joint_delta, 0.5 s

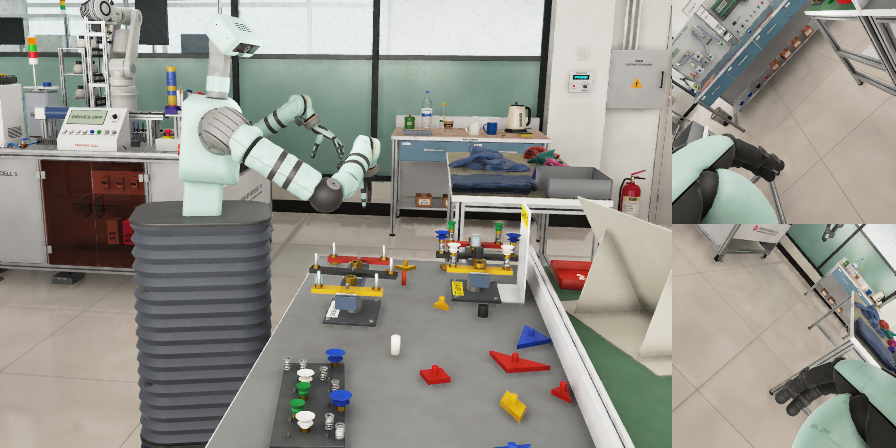R joints 57 23 -42 95 87 -88 15, 474 36 945, 2 1 -100, 29 96 1, 58, tips 13 4 105, 21 74 105, 5 75 105. L joints 5 64 25 123 102 -105 45, 400 412 1038, 0 0 -100, -98 17 0, 81, tips 13 10 103, 18 -89 104, 3 -90 105. Torso joints 273. Base. Camera 79 -2085 1382, 14 96 -23, 99 -14 1

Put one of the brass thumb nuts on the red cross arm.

R334648539698520506476499t500500500i500500500m500500500 L500500500499500500499500 B500500500
